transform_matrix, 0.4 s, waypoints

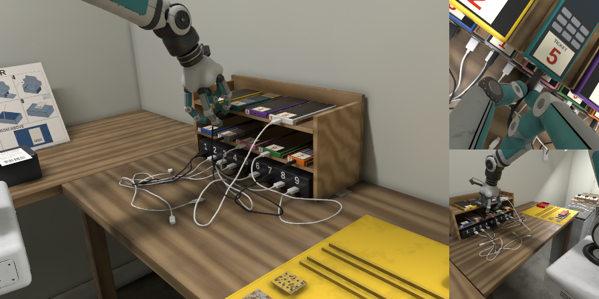R 671 147 177, 45 6 -89, -9 -99 -11, 28, tips 0 -9 146, -20 7 93, 5 7 147, -29 39 146, -46 -15 147. Base. Camera 165 -793 459, 45 83 -34, 86 -50 -7
matrix: 0.886 -0.092 0.454 0.671 -0.132 -0.990 0.057 0.147 0.444 -0.111 -0.889 0.177; gripper: 0.028; thumb: 0.000 -0.009 0.146; index: -0.020 0.007 0.093; middle: 0.005 0.007 0.147; ring: -0.029 0.039 0.146; little: -0.046 -0.015 0.147
base: 0.000 0.000 0.000

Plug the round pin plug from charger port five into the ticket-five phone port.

matrix: 0.888 -0.080 0.452 0.677 -0.123 -0.990 0.065 0.148 0.442 -0.113 -0.890 0.177; gripper: 0.013; thumb: 0.000 -0.003 0.142; middle: 0.001 -0.001 0.141; ring: -0.029 0.040 0.146; little: -0.047 -0.015 0.147
